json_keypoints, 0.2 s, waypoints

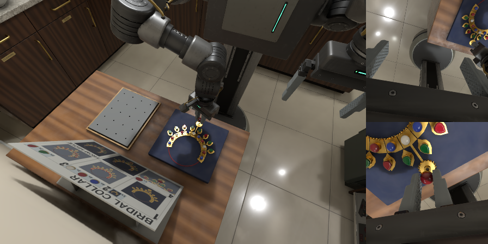R 433 -69 66, 0 0 -100, -40 -91 0, 18. L 500 180 382, 0 0 -100, 0 -100 0, 110. Base. Camera 826 -6 679, -49 -17 -85, -37 93 3
{"right": {"points": [432.7, -68.6, 186.3, 440.5, -51.6, 66.2, 425.0, -86.6, 66.4]}, "left": {"points": [500.6, 179.9, 502.4, 500.3, 115.0, 382.4, 500.3, 245.0, 382.4]}, "base": [0.0, 0.0, 0.000]}

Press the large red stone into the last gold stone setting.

{"right": {"points": [432.2, -69.5, 179.6, 436.6, -60.6, 59.6, 428.5, -78.9, 59.6]}, "left": {"points": [500.7, 179.4, 502.0, 500.5, 114.4, 382.0, 500.5, 244.4, 382.0]}, "base": [0.7, 0.0, 0.001]}
